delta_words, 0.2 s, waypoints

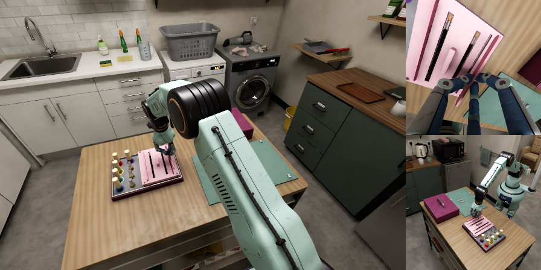R -155 625 595, 7 100 7, 94 -9 33, 6, tips 0 -9 147, 11 7 147, -9 7 147. Base. Head -34 41. Camera 724, 0 66 75, 100 0 0

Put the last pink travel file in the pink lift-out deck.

R left 4 down 8 tipleft 1 close 6t500509496i501495499m503495497 B500500500
